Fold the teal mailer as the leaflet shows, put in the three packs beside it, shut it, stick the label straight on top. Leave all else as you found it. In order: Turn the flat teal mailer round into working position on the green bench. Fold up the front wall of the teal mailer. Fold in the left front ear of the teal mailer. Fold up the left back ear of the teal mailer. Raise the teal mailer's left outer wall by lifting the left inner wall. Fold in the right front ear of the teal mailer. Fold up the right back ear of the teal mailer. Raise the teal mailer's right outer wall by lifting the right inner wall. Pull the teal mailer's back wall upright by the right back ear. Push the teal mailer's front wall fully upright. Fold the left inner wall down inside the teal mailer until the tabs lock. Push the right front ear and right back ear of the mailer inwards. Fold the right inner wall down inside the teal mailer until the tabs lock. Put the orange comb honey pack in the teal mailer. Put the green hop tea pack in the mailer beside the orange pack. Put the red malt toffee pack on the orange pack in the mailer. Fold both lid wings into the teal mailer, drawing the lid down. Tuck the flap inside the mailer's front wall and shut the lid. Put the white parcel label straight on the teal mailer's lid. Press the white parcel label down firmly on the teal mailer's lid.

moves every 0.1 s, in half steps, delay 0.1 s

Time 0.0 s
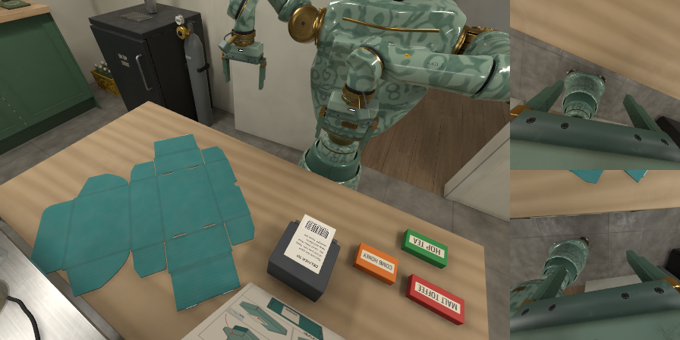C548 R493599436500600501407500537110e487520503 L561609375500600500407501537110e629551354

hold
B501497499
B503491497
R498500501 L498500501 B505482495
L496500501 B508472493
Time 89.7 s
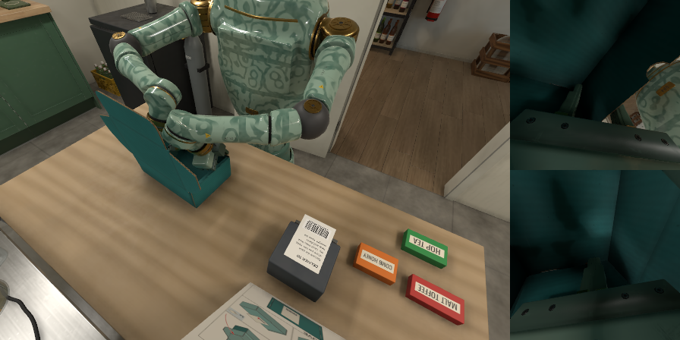C548 R426635378470593478469469410000e398577447 L480634378533587537511457590047e532582364

hold
R497522499
hold
hold
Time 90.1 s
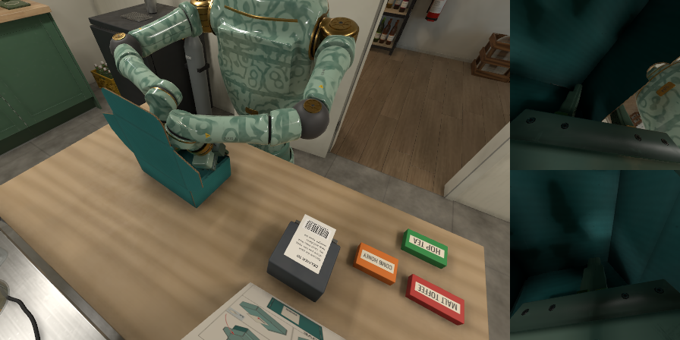C548 R426636377470593477468468411000e398578447 L480634378533587537510457590047e532582364

hold
R501510496492500503500 L505512507509500497500
R505498496496502501500 L499502504504502499500
R516476503497508497500 L498494501501506504500
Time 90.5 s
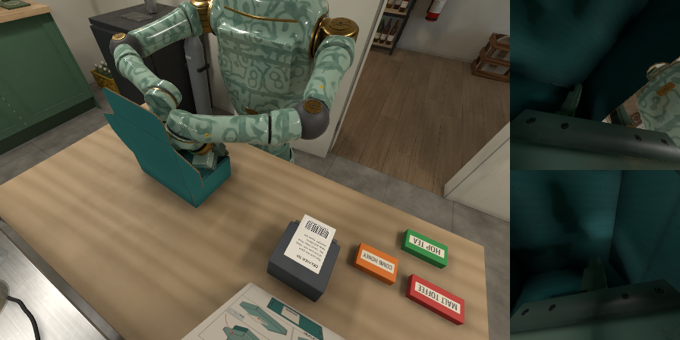C548 R426636377471593478468469410000e398578447 L480634377533587537510458590047e532582364

R528454514498514488500 L497486499497514510500
R530432519500518481500 L499482496493522515500
R518448515500514487500 L499488496494516513500
L499498498498506505500
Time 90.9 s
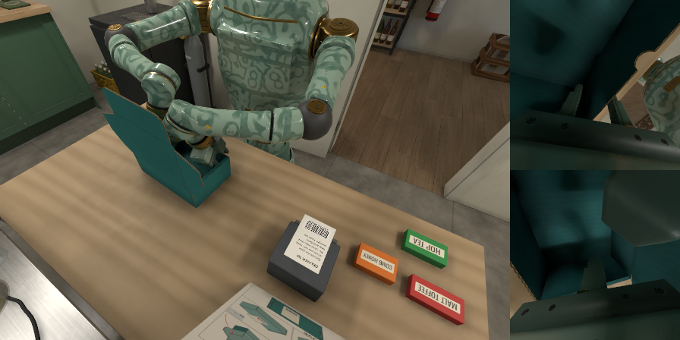C548 R431625380478596481457473414000e398572447 L479631377530591530524463590046e534581363

L500502500
R500500500
hold
R501496504 L501498502
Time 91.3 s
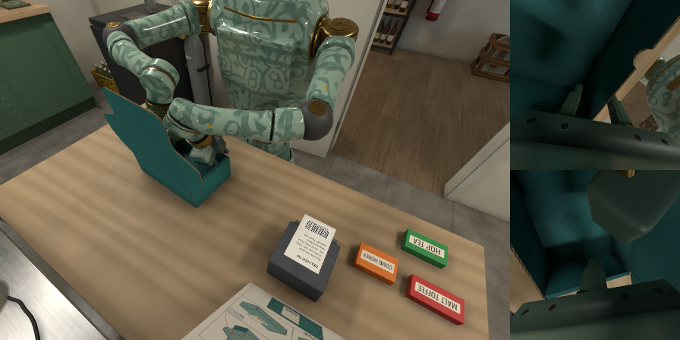C548 R431624380478596482455474414000e397570447 L479631377529591529525463589046e534582363

R505482507500504494500 L502494499497506503500
R506466513501510489500 L504492499494512508500
R503444520503514484500 L503486497493520515500
R495430527504514480500 L502480493489524518500
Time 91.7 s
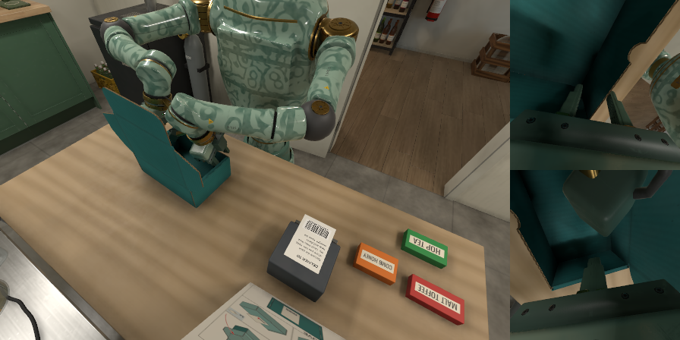C548 R432619383483597483450477417000e396568448 L479629376527593525533467589046e536581363

R473434539505512479500 L502472493486524522500
R453444548504506482500 L501462496484522522500e530484488
R442452552505502484500 L501450496483516525500e531476487
R436456554506500485500 L503444490481512526500
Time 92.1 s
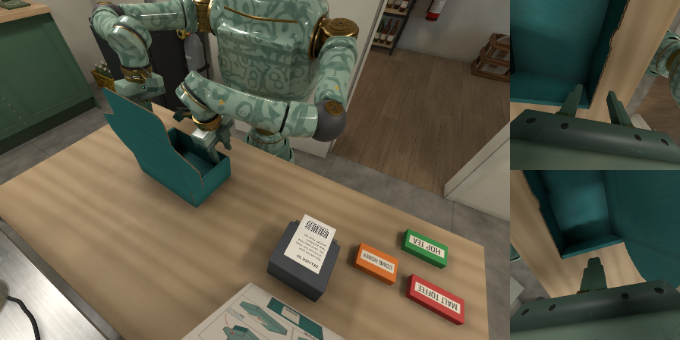C548 R425605391496599487442487420000e389560458 L479622375514598511552484584046e541580361

R435458556506498485500 L517450477482510517500
R435458556506498485500 L535460460486506507500
R434458555506500487500 L554472441488504496500
R441462550504500488500 L566480428489502487500
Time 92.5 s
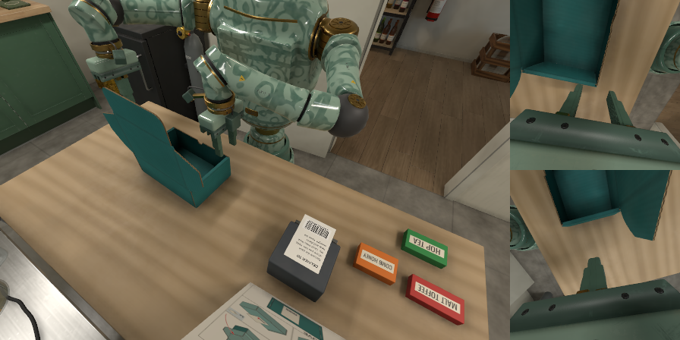C548 R410596403507599490442496419000e383557474 L485612368503600498558500581046e550575358

R466478531 L572482422488500485500
R489494510 L565484431489500487500e547460496
L539490459495500491500
R500500500502500499500 L513496487
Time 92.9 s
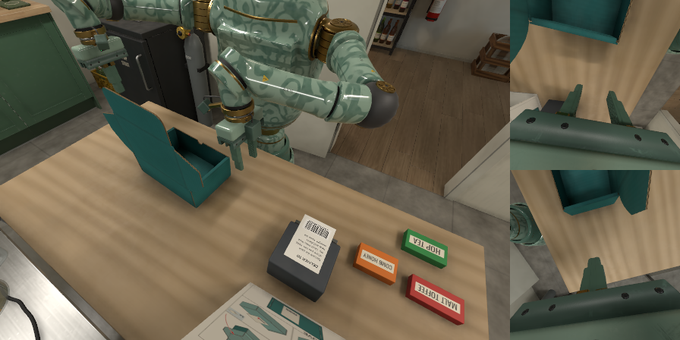C548 R404592408511599491442499419000e381556482 L499608353513599490559500581046e561567357

hold
hold
hold
hold
